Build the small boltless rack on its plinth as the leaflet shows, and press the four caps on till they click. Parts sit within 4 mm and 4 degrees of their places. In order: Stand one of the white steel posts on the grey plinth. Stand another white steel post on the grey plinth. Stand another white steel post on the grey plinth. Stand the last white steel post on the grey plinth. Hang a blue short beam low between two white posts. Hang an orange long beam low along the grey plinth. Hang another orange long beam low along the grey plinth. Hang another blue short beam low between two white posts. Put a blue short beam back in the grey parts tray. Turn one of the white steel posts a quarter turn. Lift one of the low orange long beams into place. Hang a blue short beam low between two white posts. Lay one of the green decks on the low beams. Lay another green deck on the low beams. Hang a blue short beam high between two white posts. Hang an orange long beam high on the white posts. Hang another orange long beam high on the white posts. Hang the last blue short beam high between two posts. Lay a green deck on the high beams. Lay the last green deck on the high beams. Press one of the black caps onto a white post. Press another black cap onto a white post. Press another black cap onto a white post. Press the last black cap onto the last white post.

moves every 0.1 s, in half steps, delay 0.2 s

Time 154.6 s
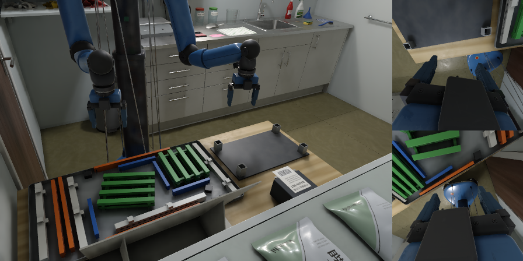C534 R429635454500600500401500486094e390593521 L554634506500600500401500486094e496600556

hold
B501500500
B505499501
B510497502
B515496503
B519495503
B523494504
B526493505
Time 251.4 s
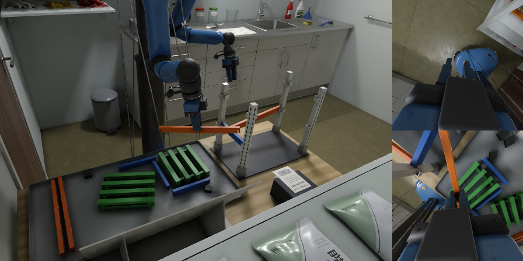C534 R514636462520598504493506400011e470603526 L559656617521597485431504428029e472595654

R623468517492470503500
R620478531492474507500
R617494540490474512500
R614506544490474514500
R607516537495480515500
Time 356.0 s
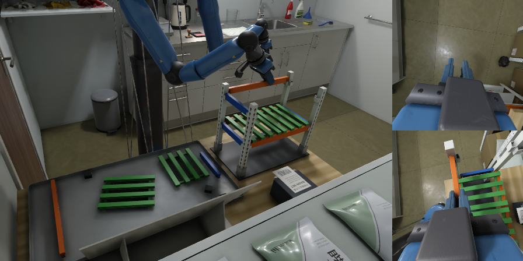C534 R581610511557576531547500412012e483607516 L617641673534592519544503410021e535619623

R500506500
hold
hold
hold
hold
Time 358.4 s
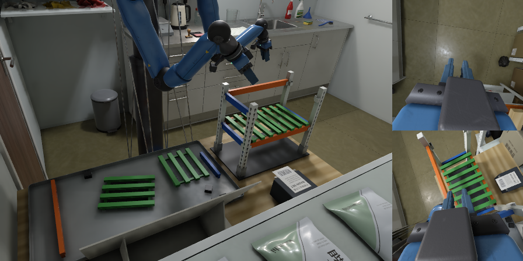C534 R552599481564575516519505402022e470612506 L617641673534592519544502410021e535619623

R397532410502528506500
R395538411502530506500
R394542413503530508500
R394548420503528509500
R393552422505528509500
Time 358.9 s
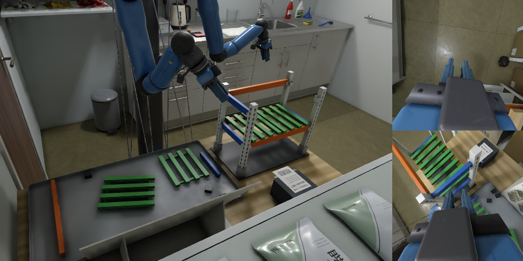C534 R527606459564577501494507400022e457616505 L617641673534592519544502410021e535619623

R392552425506528511500
R390554425507526512500
R388556428507526512500
R387556430507526512500
R388556432509526514500
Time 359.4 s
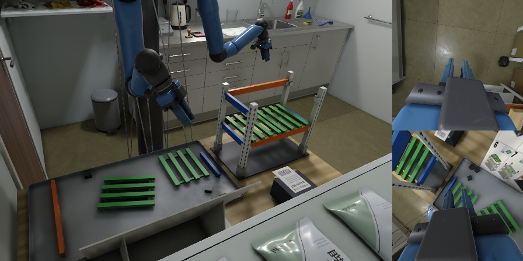C534 R498620439556582491469511406022e445618506 L617641673534592519544502410021e535619623

R386554433509526514500
R384554434509526514500
R383554436507526514500
R381554437507526514500
R382554439507526512500
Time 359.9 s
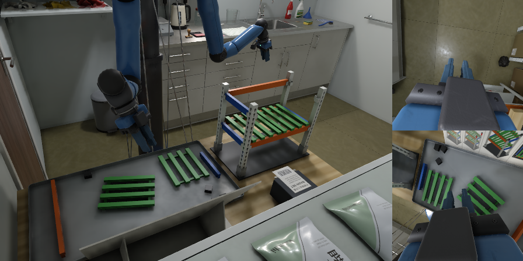C534 R467635421544589486446514417022e438617502 L617641673534592519544502410021e535619623

R381554441507526512500
R381554443507526512500
R379554442505526513500
R379554442503526514500
R378554445501524515500
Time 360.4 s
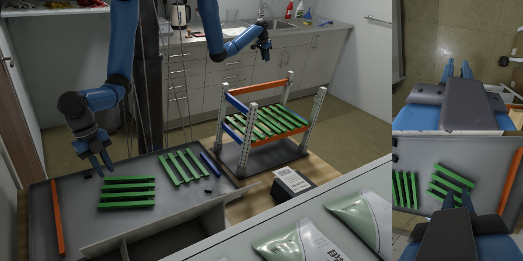C534 R431651404529594484425512435022e428612490 L617641673534592519544502410021e535619623

R385552448499524515500
R399550456497522514500
R424548468493516511500
R455542482495510508500
R480528492
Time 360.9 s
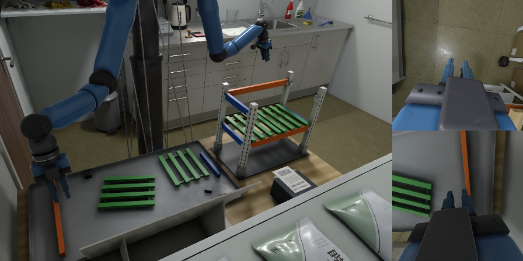C534 R403664391515597478412503452022e418604480 L617641673534592519544503410021e535619623

R493512498
hold
R500502500
hold
hold
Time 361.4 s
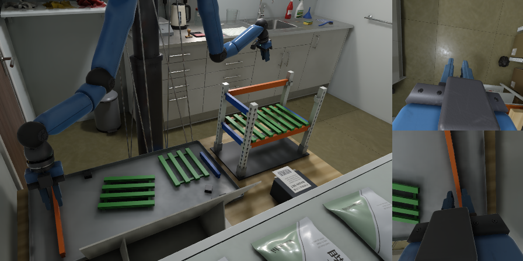C534 R400668390512597477412500453022e418603479 L617641673534592519544503410021e535619623

hold
hold
R501508497
R501518496
R501528496
R499532498
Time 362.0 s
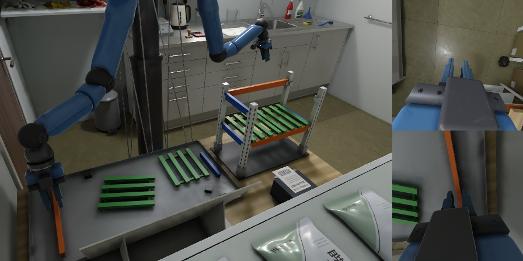C534 R401670390512597477412500453022e418603479 L617641673534592519544503410021e535619623

R499530498
R498524501
R498518501
R500512500501500502478
hold
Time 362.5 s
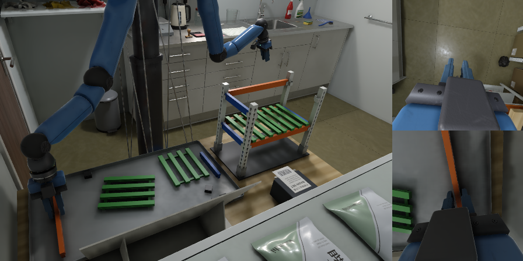C534 R400677389513597477412501453022e417601477 L617641673534592519544503410021e535619623

hold
hold
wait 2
R500496500
R501480502
R500456500
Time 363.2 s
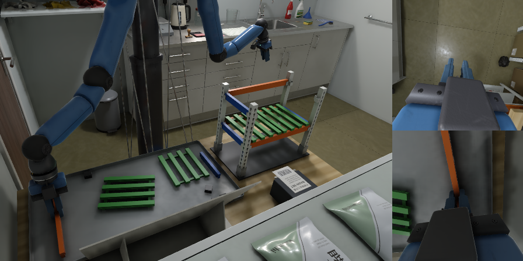C534 R400678389512597478412500453011e417601476 L617641673534592519544503410021e535619623

R503432501
R514418503500496500500
R552420509504486501500
R593430515511478500500
R618444519511472500500
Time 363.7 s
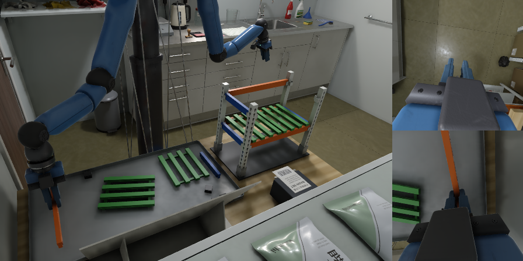C534 R403663390512597478413500451011e420604480 L617641673534592519544503410021e535619623

R627452522509468501500
R630456523506468500500
R630458523504468501500
R630458525503468501500
R630458525500468500500
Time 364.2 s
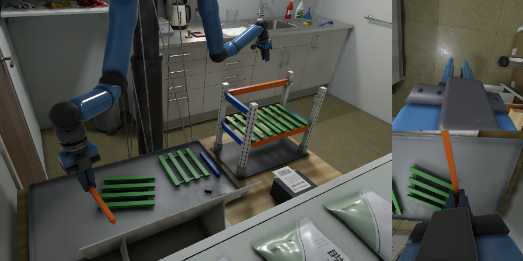C534 R435649395515598489429503430011e433606480 L617641673534592519544503410021e535619623

R629458525498468501500
R629458527498468501500
R629458527496468499500
R627456528493468498500
R626456531493470498500
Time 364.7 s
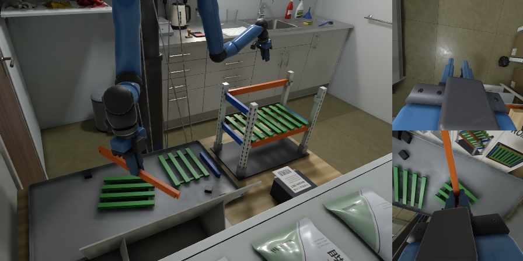C534 R470637402516598492453501412011e447605480 L617641673534592519544503410021e535619623

R624456531491470499500
R623456534491470499500
R623454534491470499500
R622452536490470497500
R621454539492472496500
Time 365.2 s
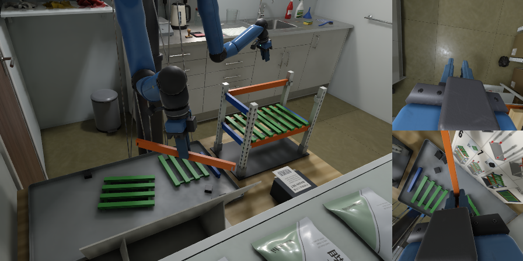C534 R505626410519598490480493402011e463601481 L617641673534592519544503410021e535619623

R620452543493472498500
R618452548494470500500
R615452554494470500500
R612452557494470500500
R610452562497470499500
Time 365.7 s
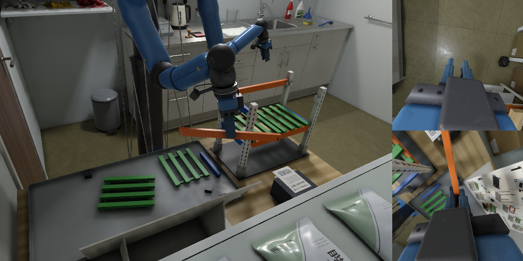C534 R535614420522597488505487401011e477595482 L617641673534592519544503410021e535619623

R608454569499470498500
R603458577503470497500
R597462586506474498500
R586468590510478498500
R578474591516482496500
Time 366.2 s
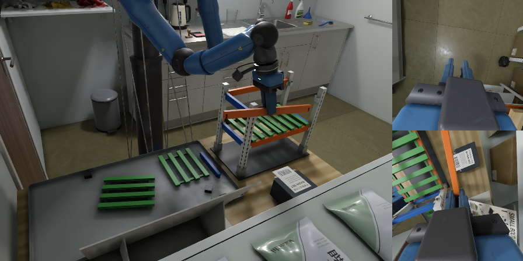C534 R566602438525597494533485407011e495582486 L617641673534592519544503410021e535619623

R567482584518486496500
R555486574517492494500
R538490556515496495500
R525494538513498495500
R513494519 L498498501
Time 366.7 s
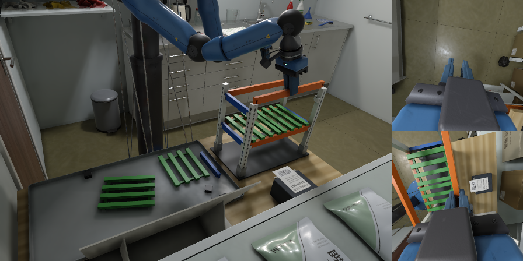C534 R587596463528595512547497412011e507571493 L617641673534592519544503410021e535619623

hold
R498500501
R498500501
hold
hold
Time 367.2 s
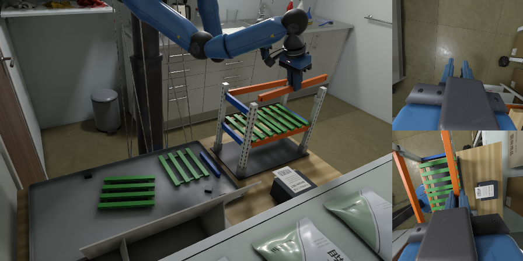C534 R590595467530594516548500412011e508571493 L617641673534592519544503410021e535619623

hold
hold
hold
R497498499
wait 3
R499512503501500502500
R499524504
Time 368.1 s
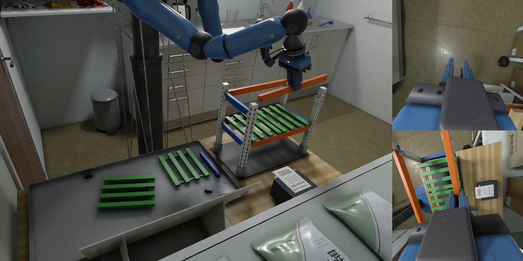C534 R590595467530594516548500412011e507571493 L617641673534592519544503410021e535619623

R496530501501500502500
R495528498
R495526498
R496526499
R498530501496500508500
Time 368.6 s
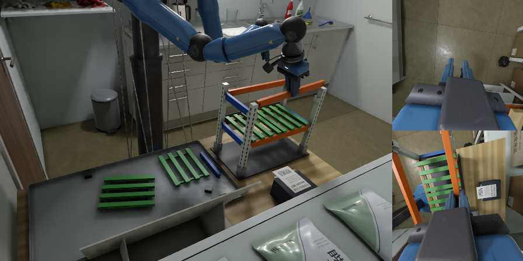C534 R589602467528594516548501412011e506574494 L617641673534592519544503410021e535619623

R501534502492500514500
R503522501493500511500
R501512502
R500508500
R498512501
